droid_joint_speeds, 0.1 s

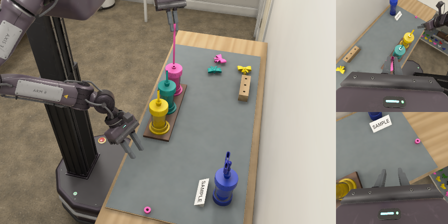R joints -35 44 -24 113 24 -46 51, 335 -308 894, 53 -21 -82, -37 -93 0, 33. L joints 10 67 -23 139 -60 -16 73, 365 117 1131, 30 -54 -78, -87 -49 0, 6. Torso joints 929. Base. Camera 614 -995 1823, -17 69 -71, 97 24 1

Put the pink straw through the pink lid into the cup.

[0.00, 0.00, 0.00, 0.00, 0.00, 0.00, 0.00, 0.70, 0.01, -0.05, -0.06, -0.04, -0.01, -0.08, -0.05, 1.00, 0.000, 0.000, 0.000, 0.00]
